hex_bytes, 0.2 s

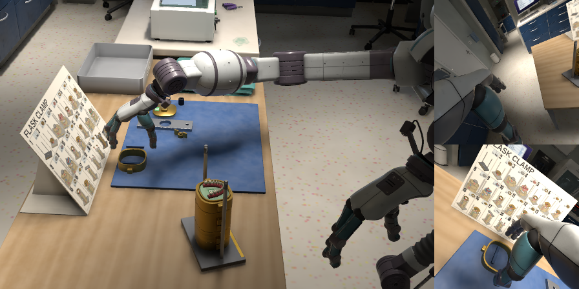R -224 928 1434, 1 100 -1, -100 1 3, 101, tips 21 -2 153, 33 119 155, 9 119 155. L 301 697 758, -1 100 0, 91 1 41, 119, tips 22 14 152, 30 -130 154, 6 -130 154. Base. Camera 1019, 2 54 84, 100 -4 0

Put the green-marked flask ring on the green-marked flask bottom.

7EC81486C80080080025B800800800800800800800800800800800800800800800000800800800800800800800800800800800800
